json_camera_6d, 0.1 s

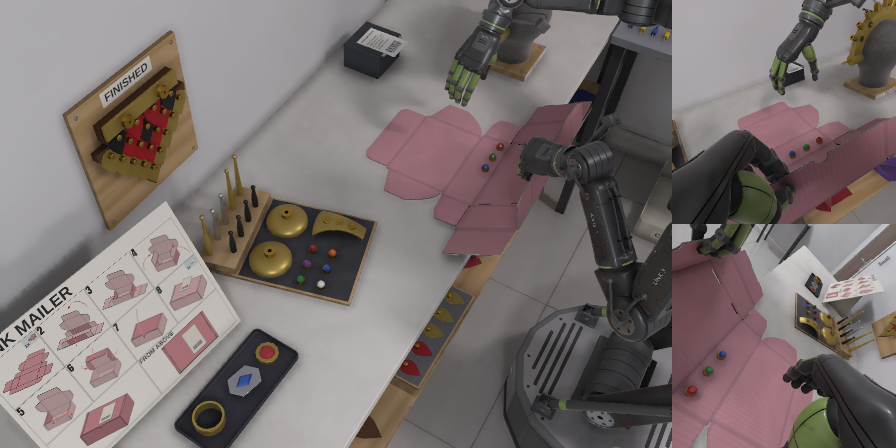R 320 -317 1694, -5 58 81, -57 66 -50, 89, tips 15 -5 124, 20 98 125, 4 99 125, -12 99 122, -28 99 105. L 438 -123 1534, 25 29 93, 76 54 -37, 0, tips 16 -45 121, 19 -58 125, 5 -56 124, -13 -52 121, -28 -56 109. Base. Camera 1262, 0 -63 -77
{"right": {"position": [0.320, -0.317, 1.694], "rotation": [0.823, 0.486, -0.294, -0.566, 0.656, -0.499], "gripper": 0.089, "thumb": [0.015, -0.005, 0.124], "index": [0.020, 0.098, 0.125], "middle": [0.004, 0.099, 0.125], "ring": [-0.012, 0.099, 0.122], "little": [-0.028, 0.099, 0.105]}, "left": {"position": [0.438, -0.123, 1.534], "rotation": [0.602, -0.794, 0.088, 0.760, 0.536, -0.369], "gripper": 0.000, "thumb": [0.016, -0.045, 0.121], "index": [0.019, -0.058, 0.125], "middle": [0.005, -0.056, 0.124], "ring": [-0.013, -0.052, 0.121], "little": [-0.028, -0.056, 0.109]}, "base": [0.000, 0.000, 0.000]}

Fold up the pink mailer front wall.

{"right": {"position": [0.320, -0.318, 1.695], "rotation": [0.823, 0.486, -0.294, -0.566, 0.656, -0.500], "gripper": 0.089, "thumb": [0.015, -0.005, 0.125], "index": [0.020, 0.098, 0.125], "middle": [0.004, 0.098, 0.126], "ring": [-0.012, 0.099, 0.122], "little": [-0.028, 0.099, 0.105]}, "left": {"position": [0.402, -0.158, 1.527], "rotation": [0.531, -0.842, 0.101, 0.753, 0.413, -0.513], "gripper": 0.000, "thumb": [0.018, -0.064, 0.111], "index": [0.020, -0.039, 0.117], "middle": [0.005, -0.055, 0.124], "ring": [-0.013, -0.053, 0.121], "little": [-0.028, -0.056, 0.109]}, "base": [0.000, 0.000, 0.000]}
